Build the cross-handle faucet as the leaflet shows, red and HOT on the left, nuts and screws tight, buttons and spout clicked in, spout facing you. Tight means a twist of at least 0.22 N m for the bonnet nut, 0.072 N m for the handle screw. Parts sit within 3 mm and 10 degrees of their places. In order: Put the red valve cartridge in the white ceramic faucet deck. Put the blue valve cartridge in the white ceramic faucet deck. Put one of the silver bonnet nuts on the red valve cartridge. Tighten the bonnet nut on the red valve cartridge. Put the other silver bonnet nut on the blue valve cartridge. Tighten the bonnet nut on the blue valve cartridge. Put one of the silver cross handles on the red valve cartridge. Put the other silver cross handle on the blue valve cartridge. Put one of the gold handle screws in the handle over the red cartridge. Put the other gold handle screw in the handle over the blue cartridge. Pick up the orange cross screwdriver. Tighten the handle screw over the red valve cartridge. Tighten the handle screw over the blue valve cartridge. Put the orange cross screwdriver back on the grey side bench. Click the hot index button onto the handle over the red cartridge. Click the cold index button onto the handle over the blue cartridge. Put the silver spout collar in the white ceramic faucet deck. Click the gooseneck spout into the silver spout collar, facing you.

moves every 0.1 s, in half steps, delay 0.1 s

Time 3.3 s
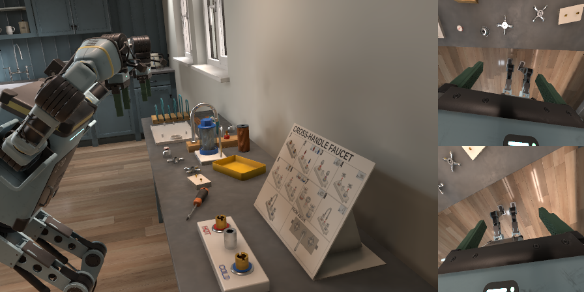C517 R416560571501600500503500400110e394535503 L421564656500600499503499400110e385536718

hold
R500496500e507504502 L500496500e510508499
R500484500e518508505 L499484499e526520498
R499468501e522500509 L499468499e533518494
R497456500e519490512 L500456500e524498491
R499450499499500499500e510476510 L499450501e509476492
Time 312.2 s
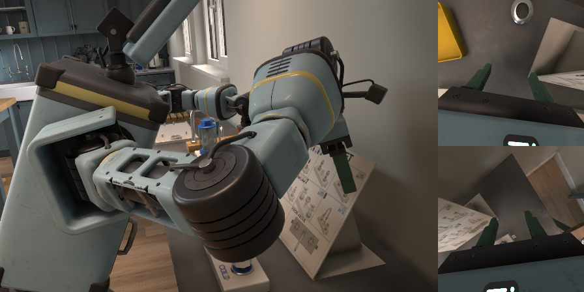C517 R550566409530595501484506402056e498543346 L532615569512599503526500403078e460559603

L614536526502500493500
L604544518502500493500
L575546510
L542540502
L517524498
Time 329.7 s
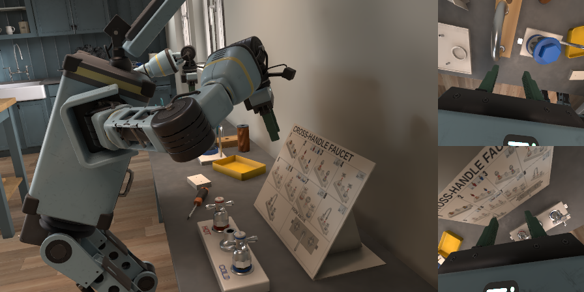C517 R531566494531595501484506401056e479543432 L464578708500600500520500402050e392548701

B500518500
B500515501
B500512501
B500508500
B500505499
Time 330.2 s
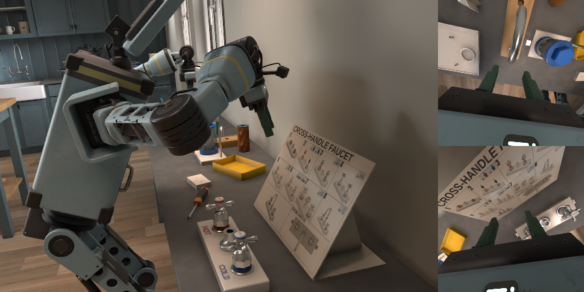C517 R529566503530595501484506401056e477543440 L462578716500600500520500402050e390548709

hold
hold
hold
L502500496
L500500494
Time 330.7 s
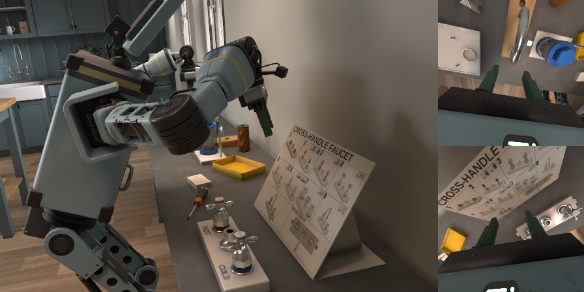C517 R529566503530595501484506401056e477543440 L462578716500600500520500402050e391548709

L502500496
hold
hold
hold
L494524497500498500500
L492550494
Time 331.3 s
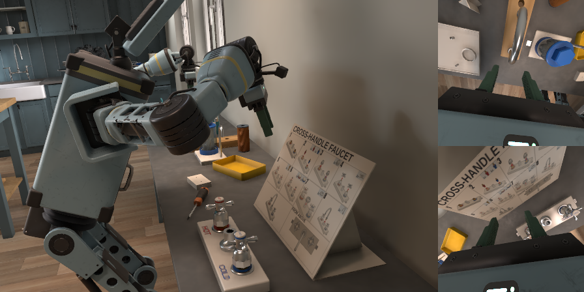C517 R529566503530595501484506401056e477543440 L463578716500600500520500402050e390549709

L493560495
L496560498
L497560500
L499556499
L499550499
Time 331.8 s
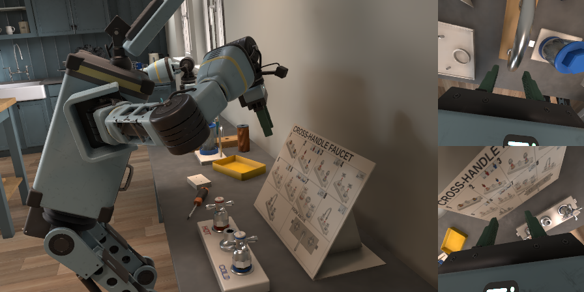C517 R529566503530595501484506401056e477543440 L461595715500600500521500402050e386551709

L500542500
L500524500
L500510500
hold
hold
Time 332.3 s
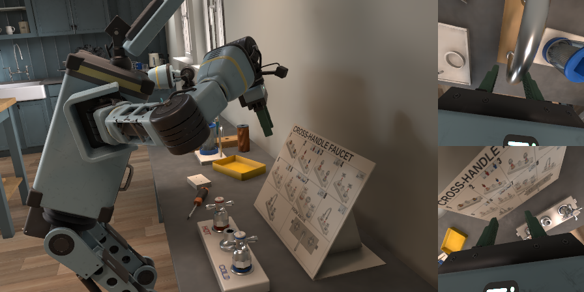C517 R529566503530595501484506401056e477543440 L461602715500600500521500402050e385552709

L500498500500498500460
L500498500500498500460
L500500500500500500460
L500500500500500500473
hold
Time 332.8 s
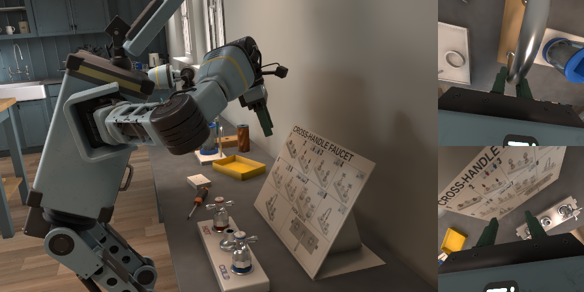C517 R529566503530595501484506401056e477543440 L461602715500600500521500402019e385552709

hold
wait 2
L500484500
L500468500
L500456500
L500452500
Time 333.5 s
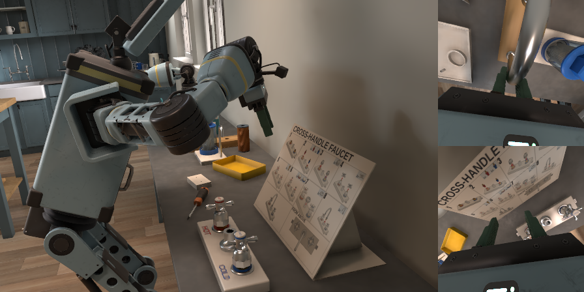C517 R529566503530595501484506401056e477543440 L461596715500600500521500402019e385551709

L503438500502500493500
L506422500502500485500
L506406500505500473500
L507394502508500465500
L508388503509500462500
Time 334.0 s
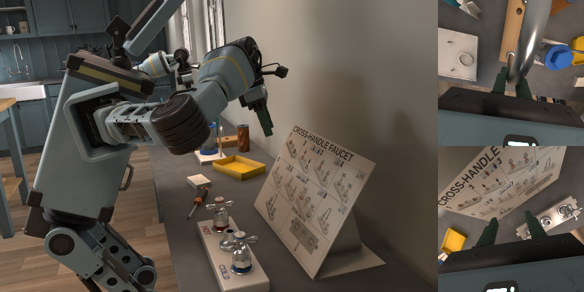C517 R529566503530595501484506401056e477543440 L462574715518598504521500402019e382549708

L510390502508500465500
L507412502505500476500
L503440500503500489500
L503468500502500496500
hold
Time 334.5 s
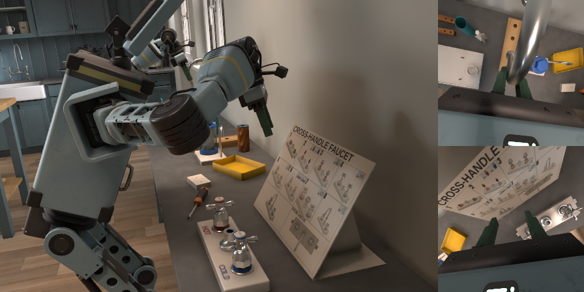C517 R529566503530595501484506401056e477543440 L464554715536593509521501402019e382547708

hold
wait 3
B500498500
B500495500
B500491500
B500487500
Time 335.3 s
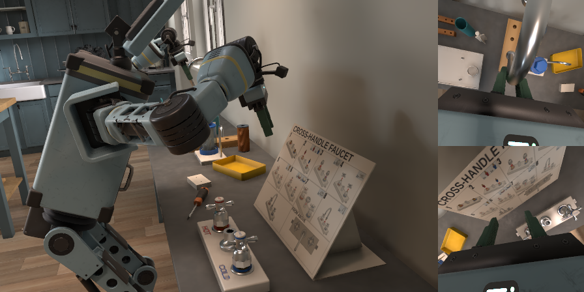C517 R529566502530595501484506401056e478543438 L464554714536593508521501402019e383547706

B500483500
B499479500
B499476500
L497498497500500497500 B500474500
L499498499 B500471500
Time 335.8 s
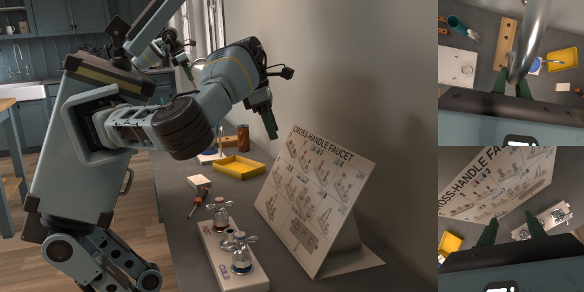C517 R532566491530595501484506401056e480543426 L466554703536593508521501402019e385548695

B500468499
B499466499
B499465500
B499464500
L500498500 B500463500
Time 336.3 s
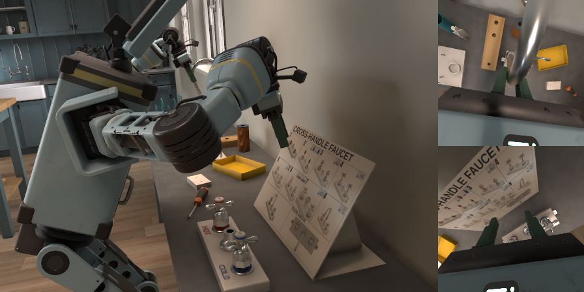C517 R536566473530595501484506402056e484543408 L470554685537593508521500402019e389548676

B500463500
B499462500
B499462500
B500463500
B500465500
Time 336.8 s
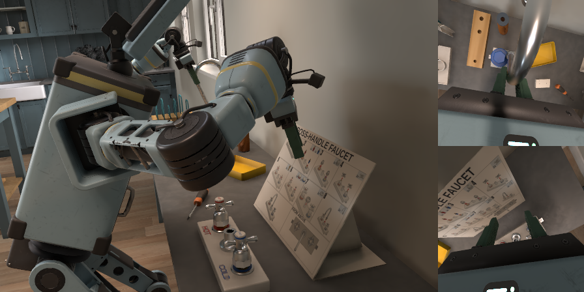C517 R540566453530595501484506402056e488543387 L475553665537593508521500402019e393548656

B499466499
B499468499
B500470500
B500473500
B499476500
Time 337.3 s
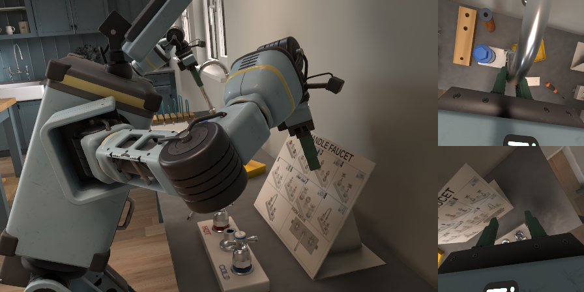C517 R544566435530595501484506402056e492543370 L479553647537593508521500402019e397548639

B499479500
B500482500
B500485500
B500489500
B500493500
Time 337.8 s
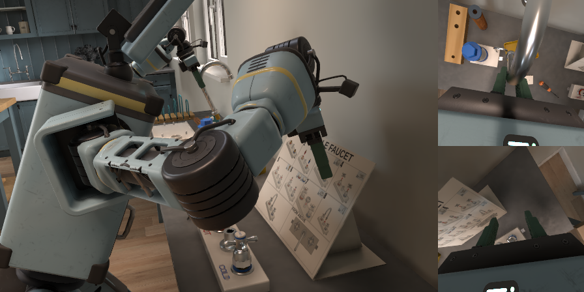C517 R546566425530595501484506402056e494543361 L481553637537593508521500402019e399548630

hold
hold
hold
hold
hold
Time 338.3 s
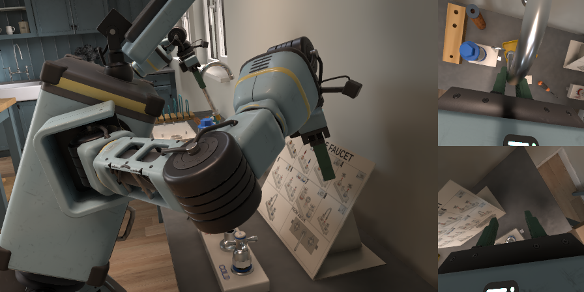C517 R546566424530595501484506402056e494543361 L481554637537593508521500402019e399548630

L510498485497490500500
L522500471492478500500
L533500453487468501500
L542500436483458502500
L545498425482454501500
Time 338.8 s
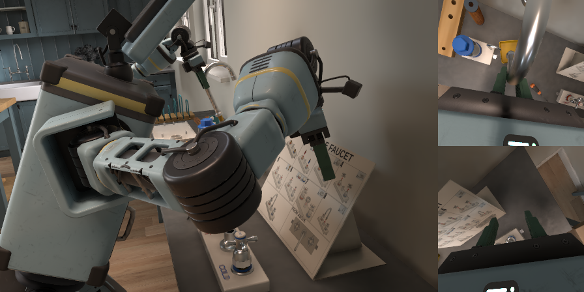C517 R546566424530595501484506402056e494543361 L487554629534594508540493408019e408546630

L544498421482454501500
L541500418483454502500
L540500414483454502500
L539500412484452501500e570482490
L536500409484452501500e570480487
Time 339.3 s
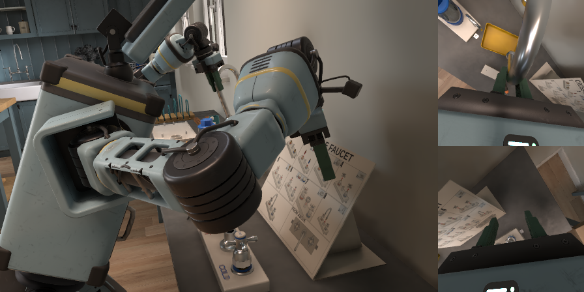C517 R546566424530595501484506402056e494543361 L499554606529596506575482437019e427543629

L532500408486452502500e570478481
Re500498497 L529502408486452502500e566468477
L526500405487452501500e556456472
L522502403486452502500e558458468
L519500403487452501500e564466463
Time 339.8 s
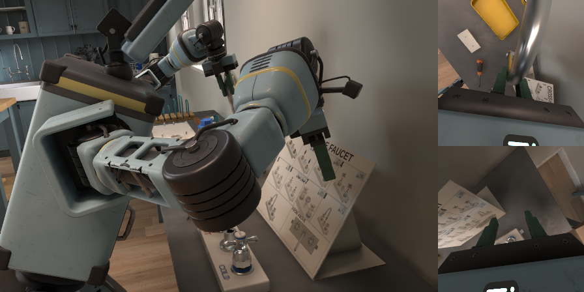C517 R546567424530595501484506402056e494543361 L507555580523597506595478480019e445534622

L518500404489452502500e559466461
L514504403489452502500e554456455
L511502403489452502500e551458452
L505504403489452502500e554466447
L502506402490450504500e555468441
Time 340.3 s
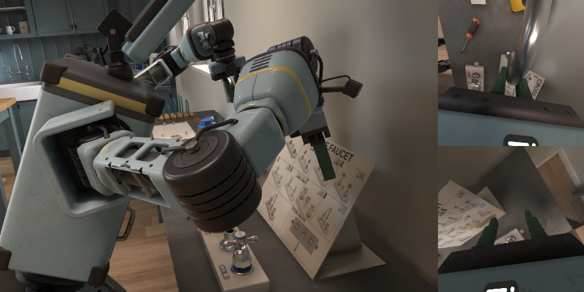C517 R546566424530595501484506402056e494543361 L511556553518598504594481527019e460524609

L501504401490450504500
L497506399490452504500
L492508401493452504500
L488508402493450504500
L485510402493450504500e535472426
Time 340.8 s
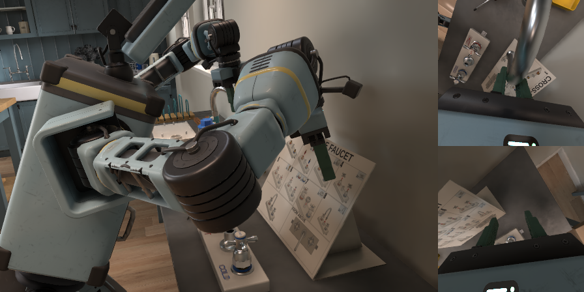C517 R546566424530595501484506402056e494543361 L510558526513599503572489569019e474517591

L482510402493450504500e531474425
L480512402493452504500e528478422
L475516403494452505500e524480420
L471516404494450505500e524490420
L470518405496450504500e523498422
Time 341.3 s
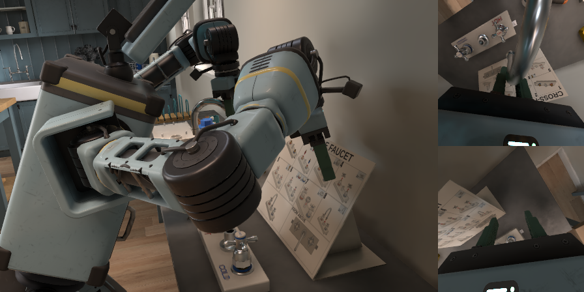C517 R546566424530595501484506402056e494543361 L505561498507600502533496594019e481511569

L467524408497450506500e517496419
L464530411497450506500e510492420
L462540418497452506500e507498428
L463548428497456506500e505504435
L474550451497472503500
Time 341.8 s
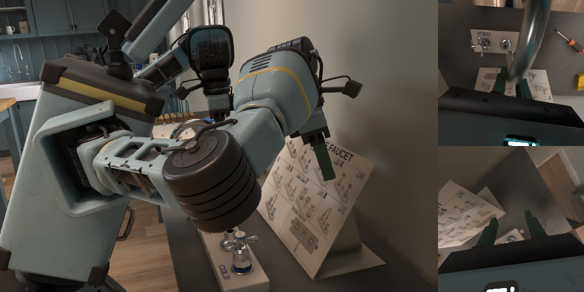C517 R546567424530595501484506402056e494543361 L495570474501600501486499599019e484511547

L485544475499490501500
L493526493
hold
L500498500
hold
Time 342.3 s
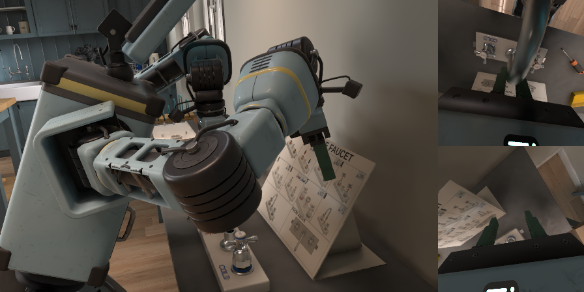C517 R546566424530595501484506402056e494543361 L492578469500600500478500597019e485512544

hold
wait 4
L512506508500498503500
L525514515498498504500
L529518517497500506500
L528520515498500504500
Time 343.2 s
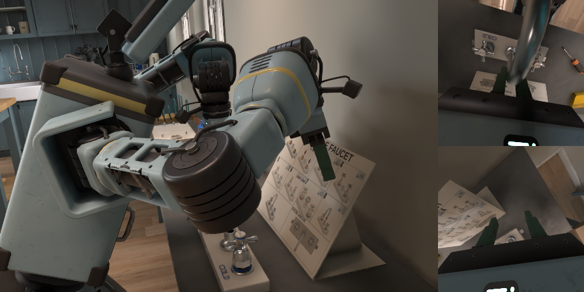C517 R546566424530595501484506402056e494543361 L497581471498600499477500597019e487515547

L515522508
L504522502
L500520500
L500514500
L500506500
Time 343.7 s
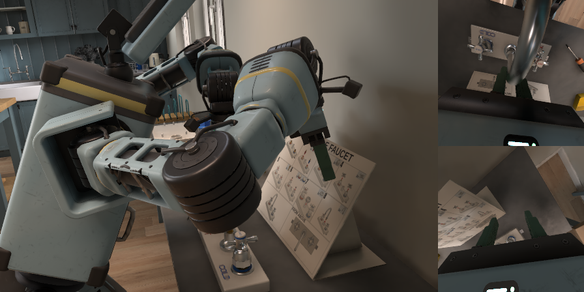C517 R546566424530595501484506402056e494543361 L499586472497600499477500597019e489519547

hold
hold
L500514500
L500528500
L501528501
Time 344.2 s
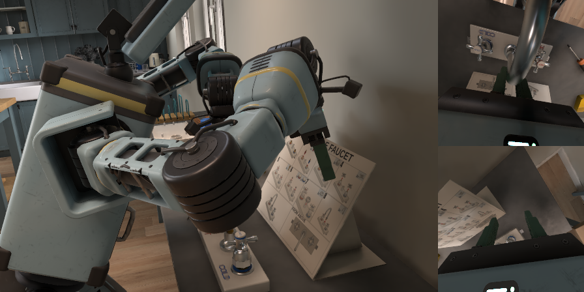C517 R546566424530595501484506402056e494543361 L499590472497600499477500597019e489520547

L500520500
L500516500
L499520501
L501522501
hold
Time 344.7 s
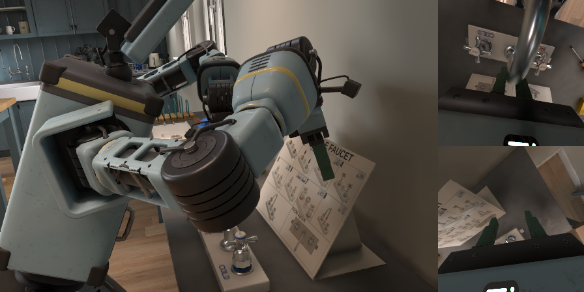C517 R546566424531595501484506402056e494543361 L498592472497600499477501597019e490521547

hold
L503512503
L503506503
L504498502
L504492502
hold
L504490502
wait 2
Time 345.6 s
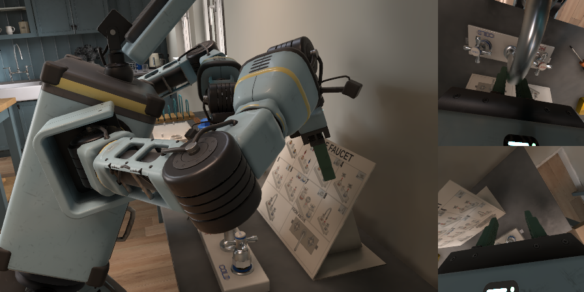C517 R546566424530595501484506402056e494543361 L498592472497600499477500597019e490521547

L504492502500500500527
hold
hold
hold
hold
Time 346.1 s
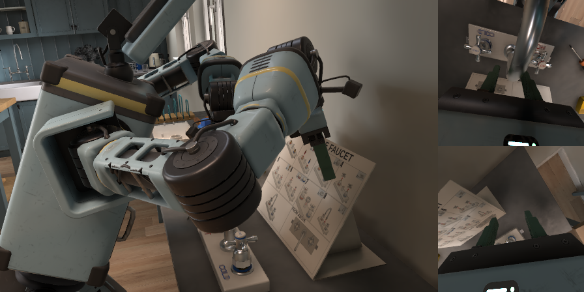C517 R546566424530595501484506402056e494543361 L499591473497600499477500597046e490521547

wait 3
L499478499
L499454499
L500440500
L500438503
L501444507
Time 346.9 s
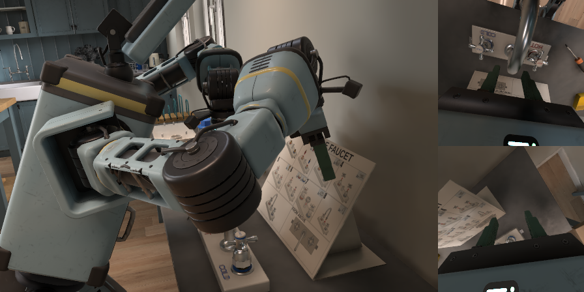C517 R546566424530595501484506402056e494543361 L499580472497600499477500597046e487516548

L501456516501500499500
L504472545502500496500
L504484578505500493500
L506490604505500490500
L508492615505500490500e469486599
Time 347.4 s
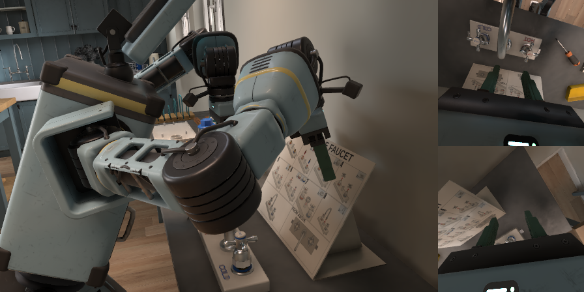C517 R546566424530595501484506402056e494543361 L500572485501600501477499597046e483511563

L508492621505500493500e462492603
L507492619505500493500e456500603
L507494619505500493500e451506600
L507494619506500492500
L508494621506500492500
